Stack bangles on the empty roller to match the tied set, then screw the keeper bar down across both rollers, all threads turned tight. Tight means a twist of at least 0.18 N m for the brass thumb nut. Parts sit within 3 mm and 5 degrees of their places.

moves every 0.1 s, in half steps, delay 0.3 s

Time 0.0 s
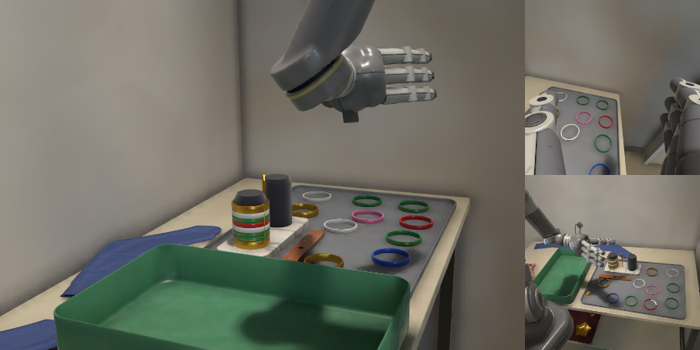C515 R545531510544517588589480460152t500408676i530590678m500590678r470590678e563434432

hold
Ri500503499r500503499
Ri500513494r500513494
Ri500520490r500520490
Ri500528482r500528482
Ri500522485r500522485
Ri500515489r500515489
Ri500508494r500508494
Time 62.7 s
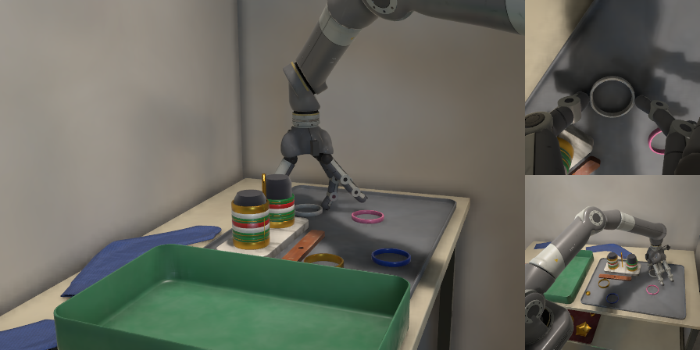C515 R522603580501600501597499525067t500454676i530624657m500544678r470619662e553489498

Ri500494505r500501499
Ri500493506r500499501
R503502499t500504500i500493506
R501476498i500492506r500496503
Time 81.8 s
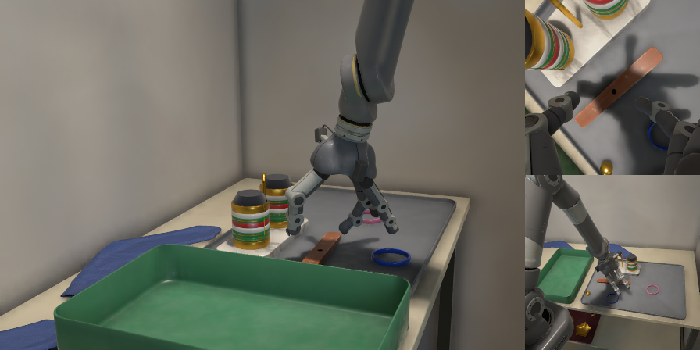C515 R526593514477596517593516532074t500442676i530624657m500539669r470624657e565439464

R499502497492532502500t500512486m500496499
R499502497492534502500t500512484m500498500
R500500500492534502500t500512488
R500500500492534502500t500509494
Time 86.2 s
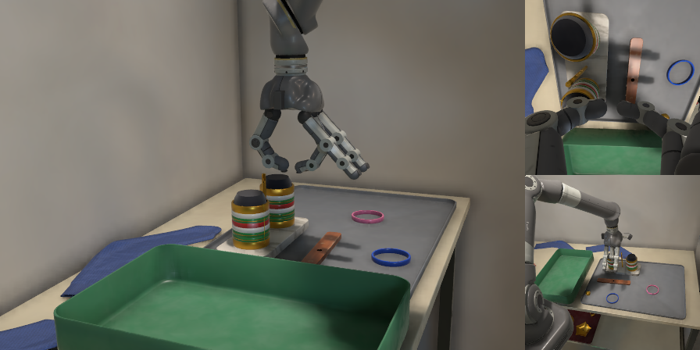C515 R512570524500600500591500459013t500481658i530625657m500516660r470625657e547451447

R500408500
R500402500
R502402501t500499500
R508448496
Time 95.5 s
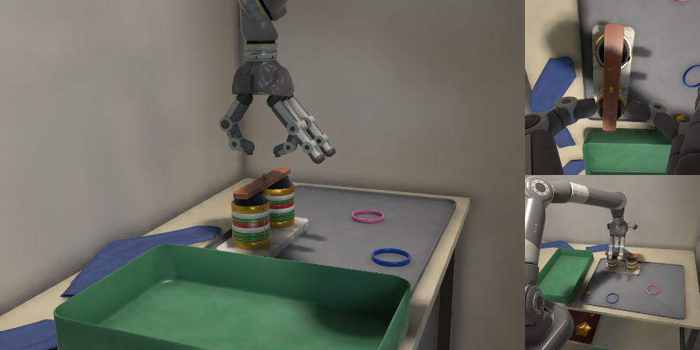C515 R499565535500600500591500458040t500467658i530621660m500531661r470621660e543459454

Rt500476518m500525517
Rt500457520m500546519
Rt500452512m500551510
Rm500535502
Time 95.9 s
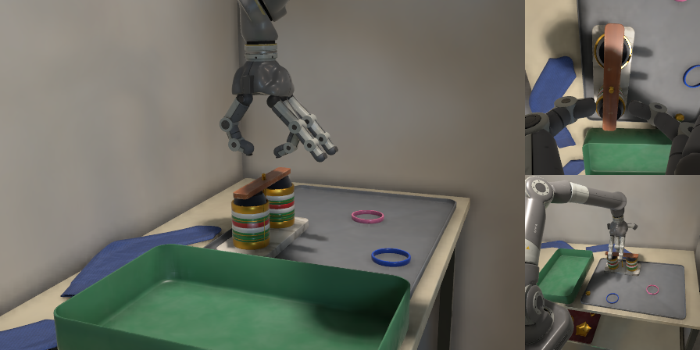C515 R499565534500600500591500458055t500460665i530624657m500539668r470624657e543459454

Rt500481499m500517498
Rt500488497
hold
R499498497t500501499m500496500
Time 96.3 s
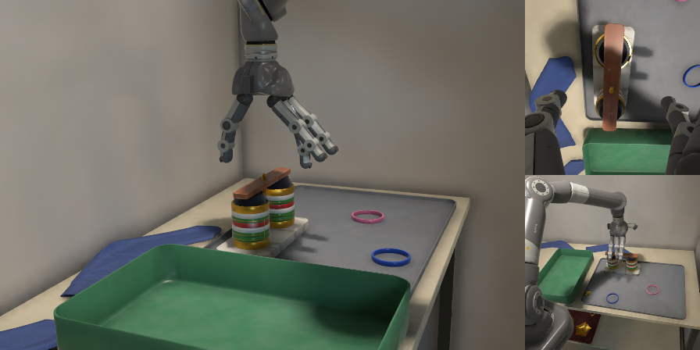C515 R499565534500600500591500458152t500414678i530624657m500589678r470624657e543459454

R498490482t500510499m500488500
R496484463t500511500
R505486450t500510499m500490499
R518496445t500508499m500490499
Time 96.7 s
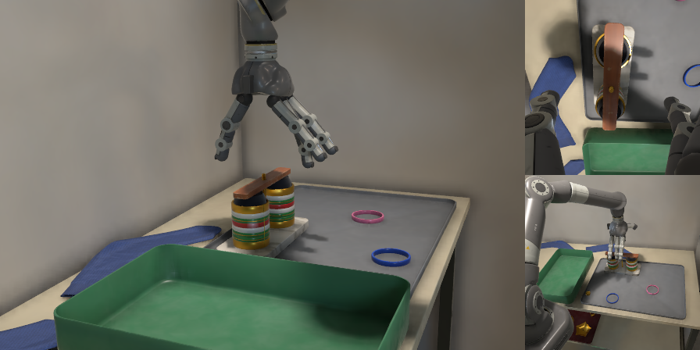C515 R499564533500600500591500458149t500413677i530624657m500585679r470624657e544458453

R528504444t500507500m500489500
R536510442t500506500m500488500
R542514444t500507500m500488500
R544516445t500507500m500488500
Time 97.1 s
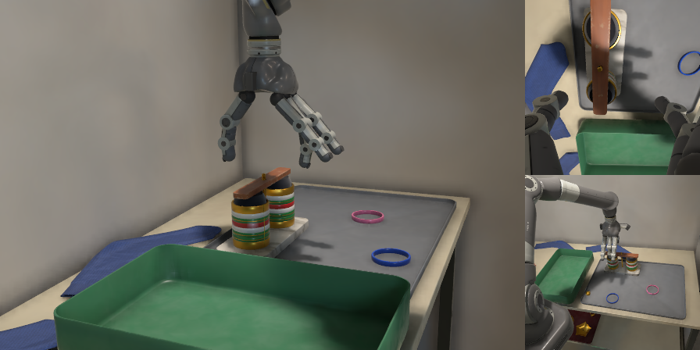C515 R502563521500600500591500458124t500424676i530624657m500571678r470624657e547451444

R544518445t500508500m500488500
R544520445499502497500t500508500m500488500
R546520446t500509500m500488500
R544522448t500509500m500488500
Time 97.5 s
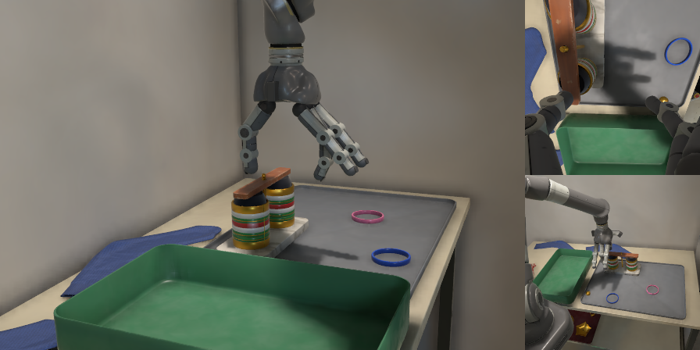C515 R512566508500600500591500458102t500431676i530624657m500557678r470624657e552445435

R544524448t500509499m500488500
R543524447t500510500m500488500
R541528446t500510500m500489500
R540532447t500510500m500495500
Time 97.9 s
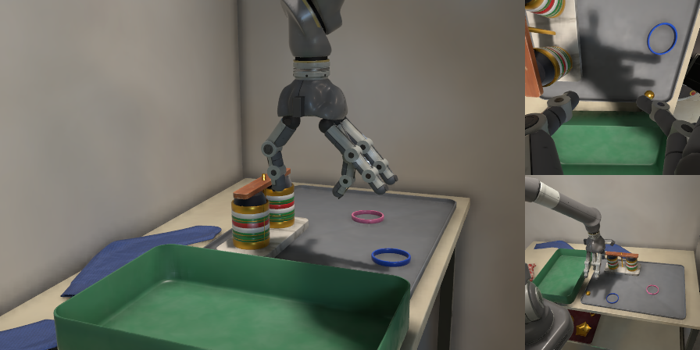C515 R522571497500600500590500457079t500440676i530624657m500543678r470624657e557440428

R539536452498502499500t500511500m500495500
R536538454t500512500
R533542457t500512500m500498500
R528542461t500508500
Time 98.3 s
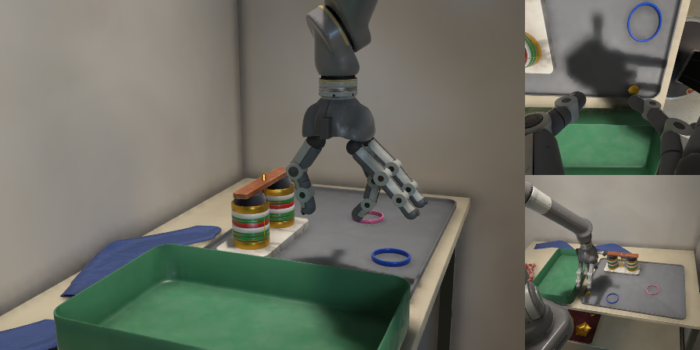C515 R531579485501600500590499456059t500451676i530624657m500534678r470624657e560438424

R524540468t500502499i500499501m500495499r500499501
R518538476t500503500i500501500m500499500r500501500
R511524488t500503499i500500501m500497499
R504506498500502500500t500507499i500496504m500493498r500496503
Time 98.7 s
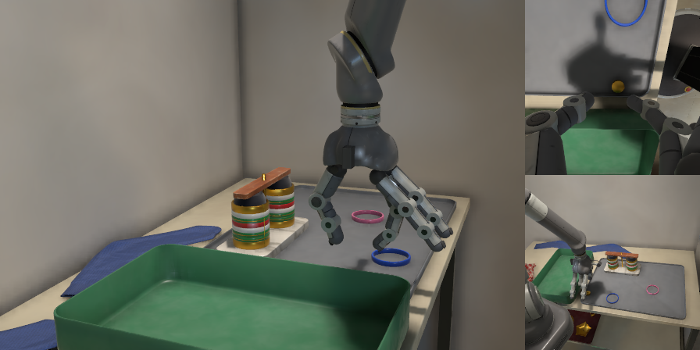C515 R537588476501600499590499456046t500461676i530624657m500531678r470624657e559439423

Rt500501500i500499500m500501500r500499500
Rt500503500i500499501m500497500r500499500
R498504499t500501501i500502498m500506502r500503497
R500522500i500502498m500504501r500506495
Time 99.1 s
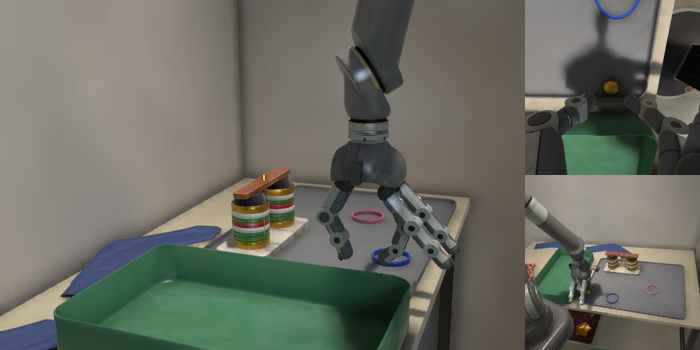C515 R539591475501600500590499456037t500465675i530622659m500526677r470619662e558440424

R500538500r500507494
R499540502
R499536502
R500532500500500500500
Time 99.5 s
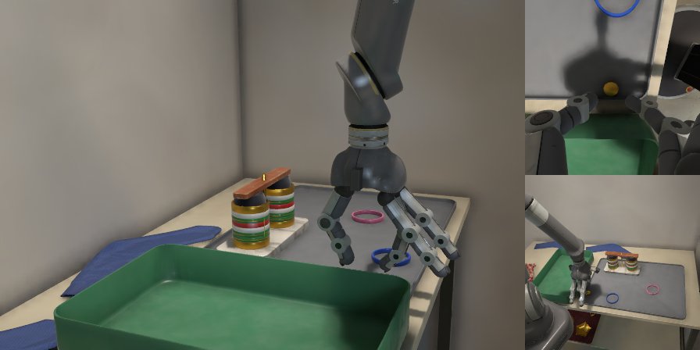C515 R539596475501600499590499455041t500466676i530624657m500531678r470621660e554443425

R500526500
R502514501
R500504500
hold
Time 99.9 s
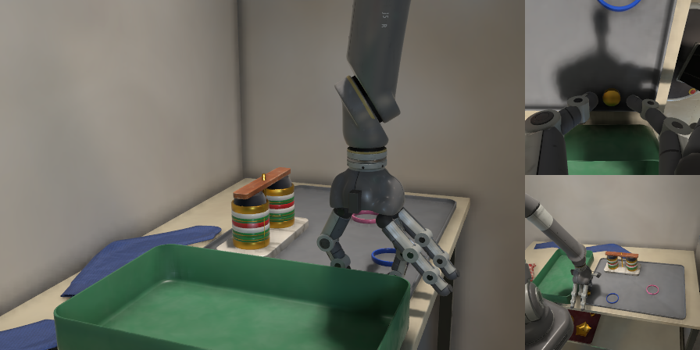C515 R539603475501600499590499456042t500466676i530625657m500531678r470625657e549448428

hold
Rt500509500m500491500
Rt500512500m500488500
Rt500512500m500488500
Rt500502499m500497499
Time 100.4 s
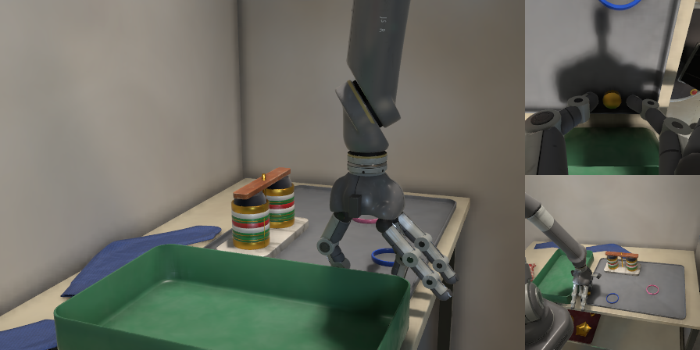C515 R538603475501600500590499455041t500467676i530625657m500531678r470625657e549448429

Rt500503498i500497503m500495497r500498502
R502498501t500506497i500493506m500490495r500494505
R498474506499494497500i500493506m500489496r500490508
R490446515500486500500t500507498i500492506
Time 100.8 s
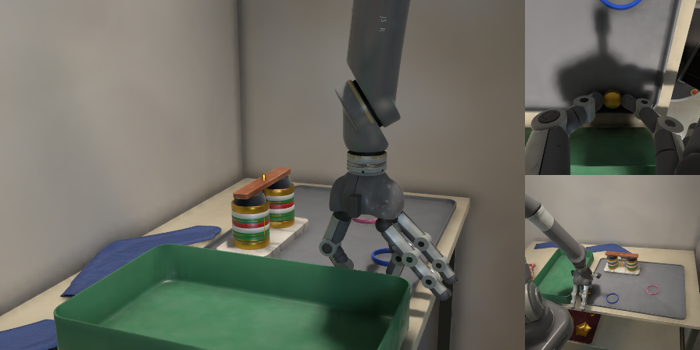C515 R538603475501600500590499456025t500474676i530625657m500523678r470625657e549448429

R478436533500476500500i500492506m500491498r500492506
R465438556500470500500i500492506r500492505
R453444570498466499500i500492505r500492505
R450450575498466499500t500507498i500492505m500490497r500492505
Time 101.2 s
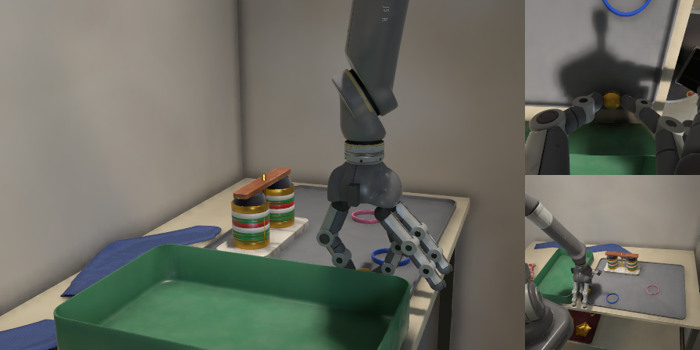C515 R537595477501600500593499463023t500475675i530616663m500521677r470616664e554443427

R449452576500466500500i500492505r500492505
R449454576502468501500i500492505r500492505
R450454578502470501500i500492505r500492504
R450454578500470500500
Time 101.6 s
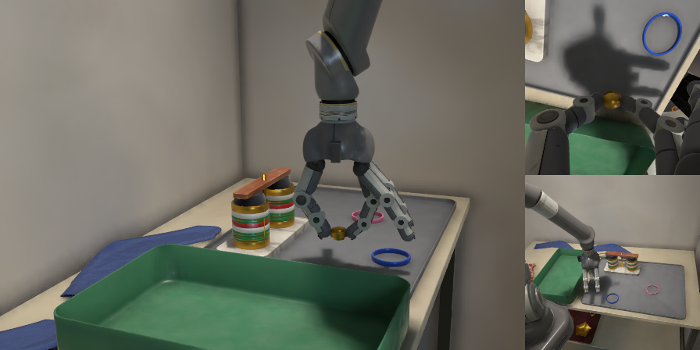C515 R527583493502600499599498488023t500475675i530607670m500521677r470606670e555441434

R448456578500470500500
R448462578500470500500r500496501
R451472573499472502500
R455478566501472503500
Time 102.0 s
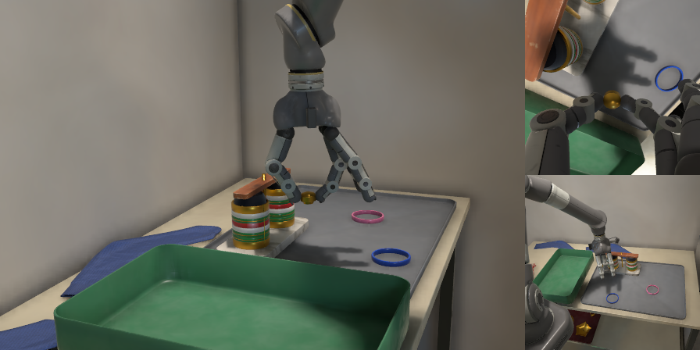C515 R515573510502600500599498512023t500475675i530599675m500521677r470598675e553444444

R465486556502474501500
R471494543502478501500
R478498529501486503500
R489498517499492502500
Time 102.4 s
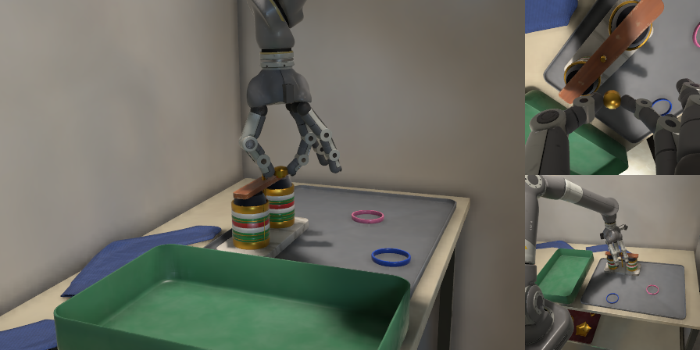C515 R505567526502600500594498534023t500475675i530598675m500521677r470594676e550450455

R494498508500494500500
R498500503502498501500
hold
R500498500
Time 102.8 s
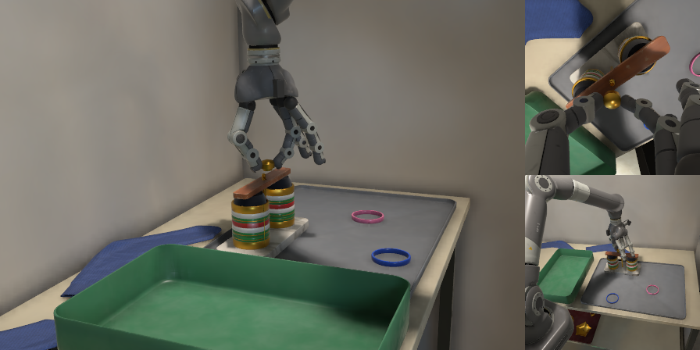C515 R501566532502600500590498544023t500475675i530598676m500521677r470594676e549453459

hold
hold
R495502511
R490504522
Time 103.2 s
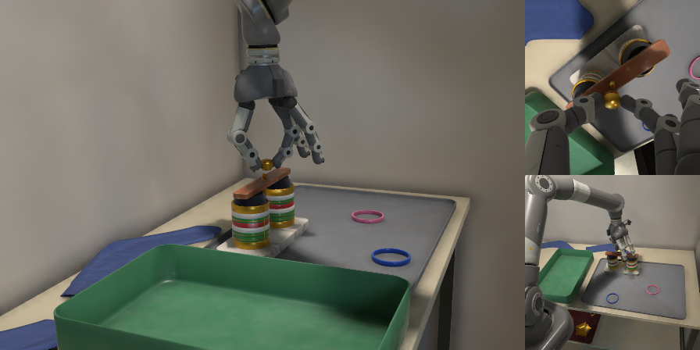C515 R500566532501600501590499544023t500475675i530598676m500521677r470594676e549453459

R492506516
R497506505
R500506500
R500510500
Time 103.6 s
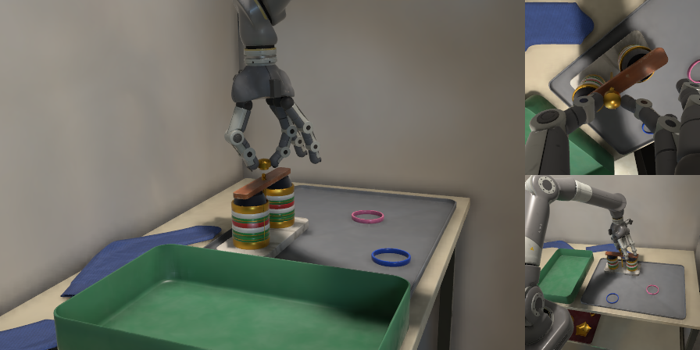C515 R499567535501600501590498544023t500475675i530598676m500521677r470594676e548455461

R500516500
R501516498
hold
R500502500
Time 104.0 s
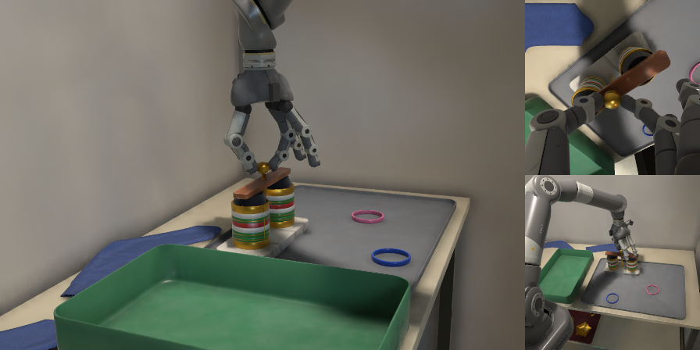C515 R499569535501600501590499544023t500475675i530598676m500521677r470594676e547456461

hold
hold
R500500500500542500500
R500500500500584500500
R502500501500598500500
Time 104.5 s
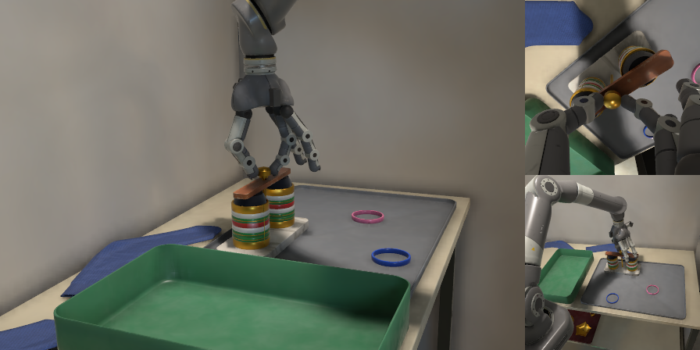C515 R499571535501600501590499544023t500475675i530598676m500522678r470594676e547457461

R502500501500598500500
R502500501500598500500
R502500501501598498500
R503500499501598498500
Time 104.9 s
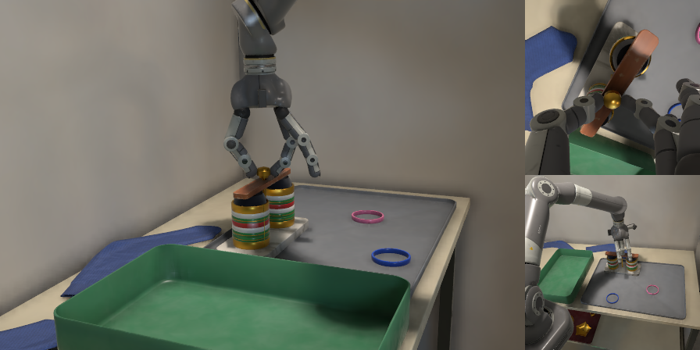C515 R499571535501600500599499485023t500475675i530598676m500522678r470594676e543461457

R503500499500590500500
R503500499500556500500
hold
hold
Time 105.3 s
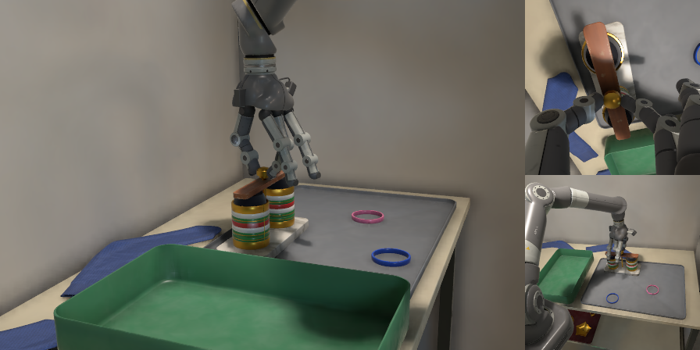C515 R499571535501600499561499421023t500475675i530598676m500521678r470594676e538467451

hold
R503500499498500499500t500504499m500495498
Rt500501500m500499500
Rt500499500m500502500
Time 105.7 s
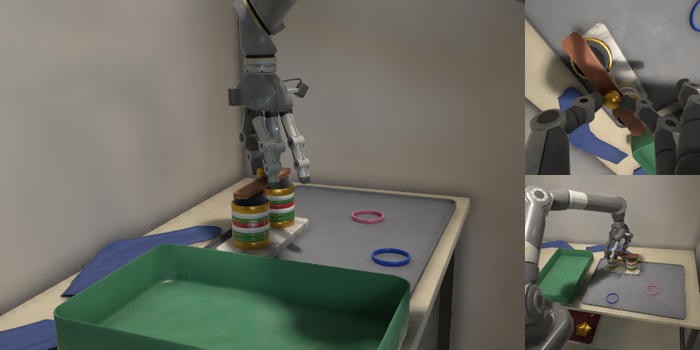C515 R499571535501600499548499412023t500475675i530598676m500521678r470594676e537468451

R503500499500492500500t500497500m500503500
R502500501502454501500t500496500m500504500
R500498500502416501500i500502499r500502499
R500496500502402501500t500499500i500508496m500503500r500509496
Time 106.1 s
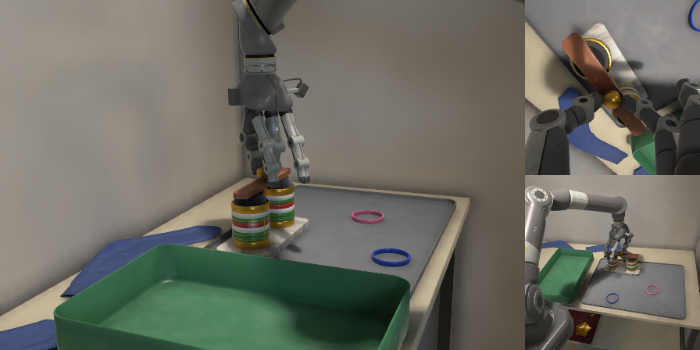C515 R499571535501600499549499413027t500473676i530598676m500523678r470594676e537468451

R500498500499398502500i500515491r500519490
R500500500500398500500i500518488r500518490
R499498502500400500500t500499500i500515489m500501500r500516490
R500498500500400500500i500511492r500513490
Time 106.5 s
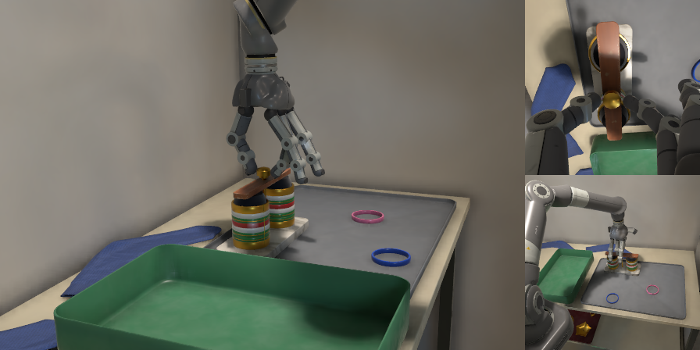C515 R499571535500600500594500466033t500471676i530605672m500527678r470602672e542461456

R500498500500400500500i500508493r500511492
R500500500498400499500i500505495
R500500500498400499500i500504496r500504497
R500500500499400502500i500503497
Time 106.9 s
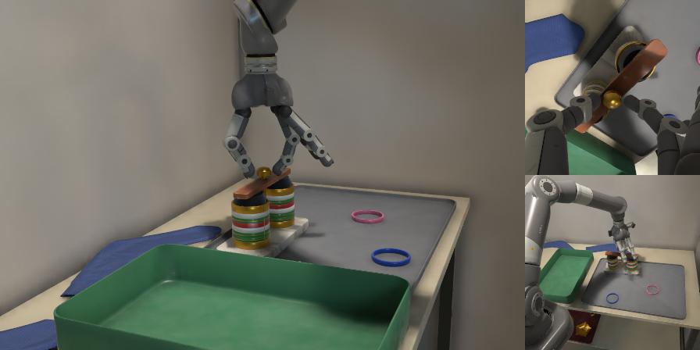C515 R499570535500600501590500543034t500470676i530621660m500527678r470621660e548456462

R500500500499402502500i500503497
R502500501500402500500i500503497
R500498500500400500500i500503497
R500500500500400500500i500503497
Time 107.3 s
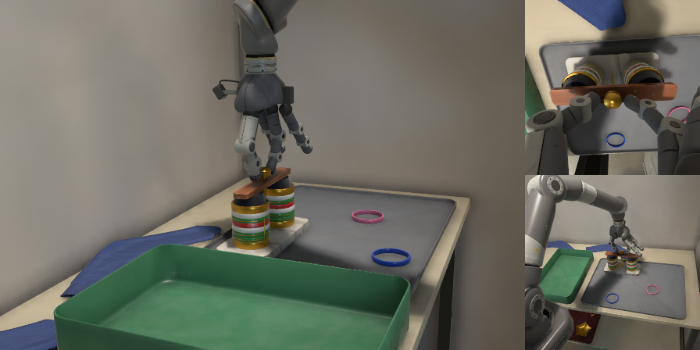C515 R499571535500600500534500594034t500470676i530619662m500527678r470625657e553453468

R500500500500400500500i500503497
R500500500498400499500i500504497
R500500500498400499500
R500500500500400500500
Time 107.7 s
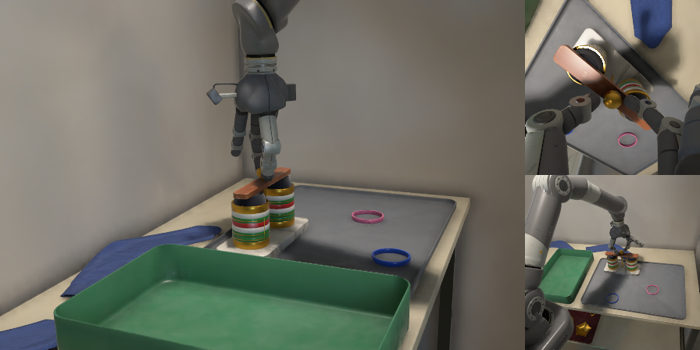C515 R499571535500600500458500591034t500470676i530616664m500527678r470625657e558450474

R501500498500402500500i500505496
R501500498500402500500i500505496
R500500500500400500500i500504496e515500520
R500500500498400499500
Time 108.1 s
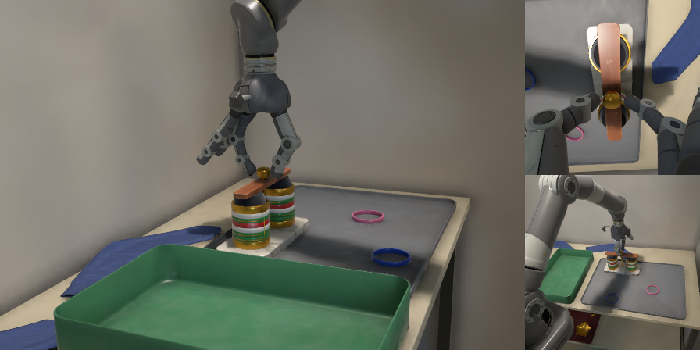C515 R499571535500600500406500535034t500470676i530621661m500527678r470625657e563450480

R500498500498400499500i500503497
R502500501499400502500i500503497
R500500500499400502500
R500500500500400500500
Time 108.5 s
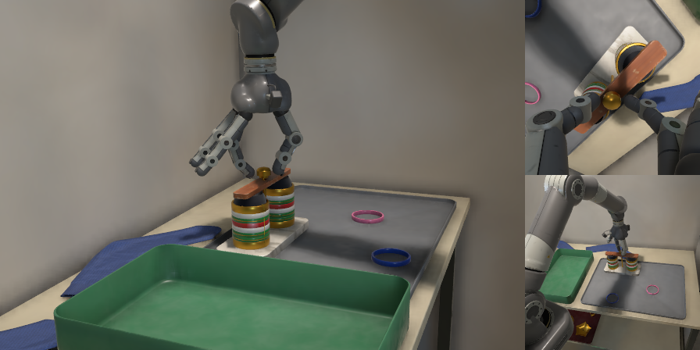C515 R499570535501600500409501458034t500470676i530621660m500527678r470625657e567450485

R500500500500402500500
R501500498500400500500i500503497
R502500501500400500500
R500500500500400500500
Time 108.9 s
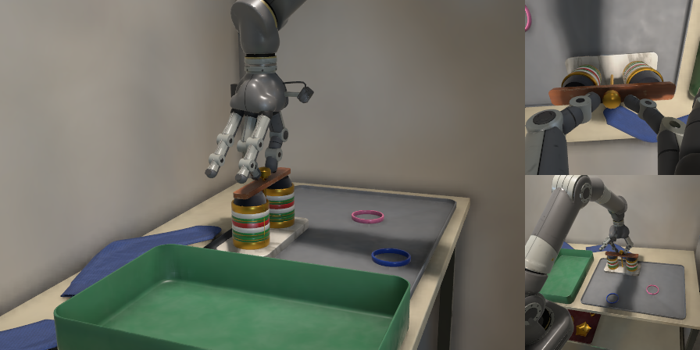C515 R499570535500600500465500406034t500470676i530621661m500527678r470625657e571451491

R500500500500408500500i500503497
R500500500500444500500
Ri500503497
Ri500503497
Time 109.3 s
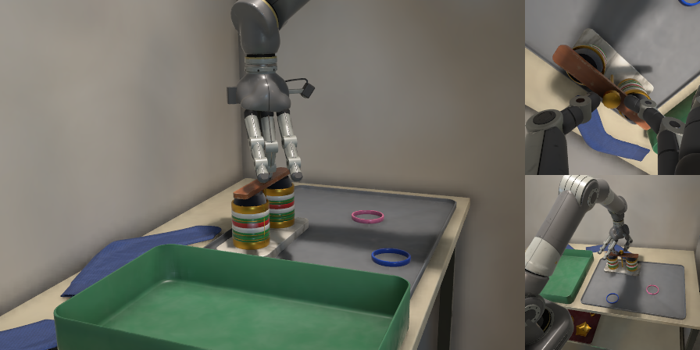C515 R499570535500600500539500408034t500470676i530619662m500527678r470625657e575452495

Ri500506494
R500500500500500500500t500504500m500496500
Rt500508500m500493500
R500500500500502500500t500504499i500506495m500494498r500499501
Rt500502500i500506495m500498500r500500499
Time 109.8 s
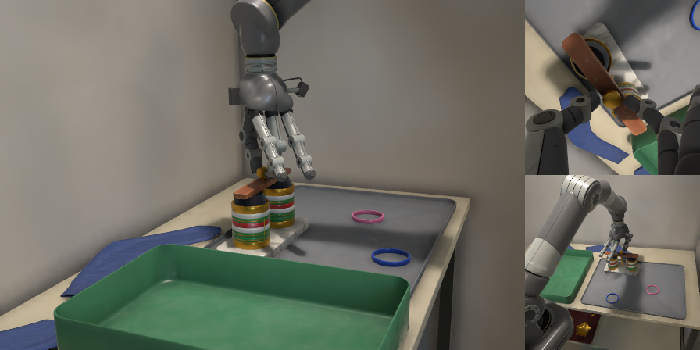C515 R499570535500600500547500412034t500470676i530618663m500527678r470625657e575452496

R501500498500508500500t500502499m500497499
R501500498500542500500t500509498i500500499m500488497r500498502
R500500500500580500500t500514495i500495505m500479492r500496503
R500500500500598500500t500516494i500492506m500478491r500494505
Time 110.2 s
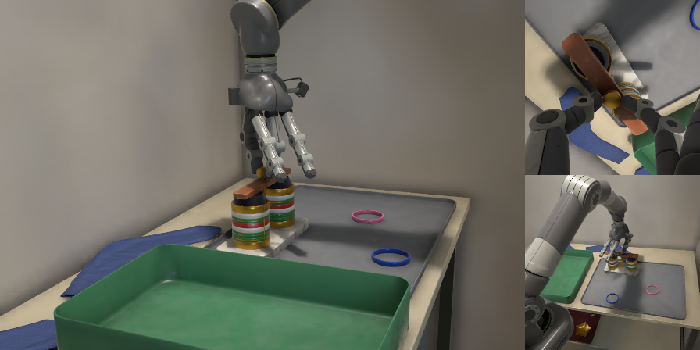C515 R499571535500600500544500410026t500474676i530623658m500523678r470622660e575452496

R500500500500600500500i500492506r500491506
R500500500500600500500i500492506r500492506
R500500500500600500500t500515495i500492505r500492506
R501498498500600500500i500492505r500492505
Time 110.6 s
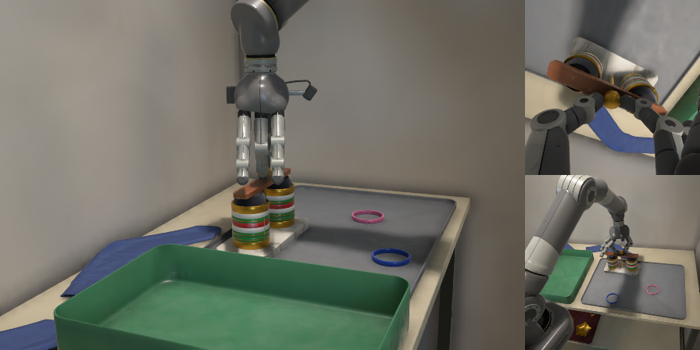C515 R499571535500600500476500403022t500475675i530616664m500520677r470616665e572451492

R501498498500600500500i500492505r500494504
R501500498500600500500i500492505r500498501
R501500498500600500500i500492505r500497502
R501500498500600500500i500491504r500497501
